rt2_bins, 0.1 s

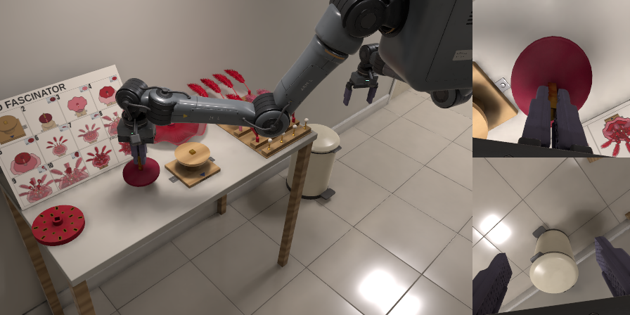R 509 -126 821, 0 0 -100, 0 100 0, 94. L 153 755 925, 0 0 -100, 23 97 0, 10. Base. Camera -804 737 1703, 75 -21 -63, -23 -97 5

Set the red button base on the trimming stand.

0 128 128 128 128 128 128 0 143 122 134 128 128 94 238 128 128 128
